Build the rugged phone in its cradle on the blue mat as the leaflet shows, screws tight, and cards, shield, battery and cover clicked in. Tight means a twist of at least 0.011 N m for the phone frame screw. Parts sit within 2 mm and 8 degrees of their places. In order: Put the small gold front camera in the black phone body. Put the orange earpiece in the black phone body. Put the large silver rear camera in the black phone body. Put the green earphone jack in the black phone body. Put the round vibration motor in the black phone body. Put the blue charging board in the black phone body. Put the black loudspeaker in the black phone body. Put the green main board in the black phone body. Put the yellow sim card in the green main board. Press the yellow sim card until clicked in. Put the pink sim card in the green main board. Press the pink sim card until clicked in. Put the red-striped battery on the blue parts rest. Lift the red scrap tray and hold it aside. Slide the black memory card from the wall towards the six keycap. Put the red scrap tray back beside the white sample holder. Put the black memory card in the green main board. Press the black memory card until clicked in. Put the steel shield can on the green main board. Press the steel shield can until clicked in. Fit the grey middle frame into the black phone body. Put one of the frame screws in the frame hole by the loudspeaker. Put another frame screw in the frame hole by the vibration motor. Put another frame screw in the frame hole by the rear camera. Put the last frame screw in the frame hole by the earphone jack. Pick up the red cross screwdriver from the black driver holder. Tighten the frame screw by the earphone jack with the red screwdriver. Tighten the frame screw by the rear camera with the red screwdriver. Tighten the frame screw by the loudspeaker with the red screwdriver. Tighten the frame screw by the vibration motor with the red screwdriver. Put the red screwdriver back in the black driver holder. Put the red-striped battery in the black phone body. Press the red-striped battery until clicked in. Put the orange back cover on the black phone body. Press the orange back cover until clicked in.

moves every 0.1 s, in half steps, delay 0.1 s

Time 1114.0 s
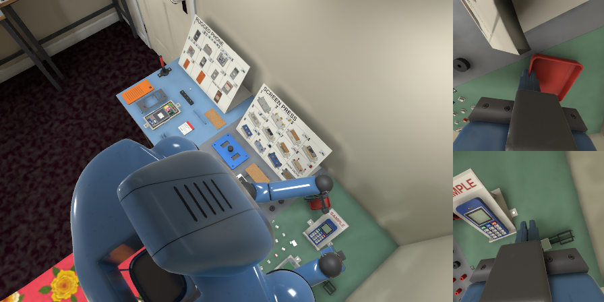C567 R610835278538591519545500410006e515812233 L596855343500600500600500508002e512796329

L497500498500500500520
L498498499
hold
hold
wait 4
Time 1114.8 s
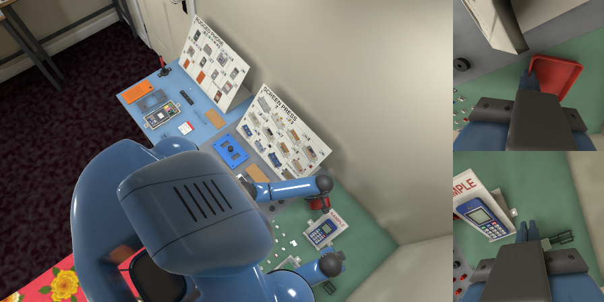C567 R610835278538591519545500410006e515812233 L596855343499600500600501508002e512796329

hold
hold
L499494497
L499488497
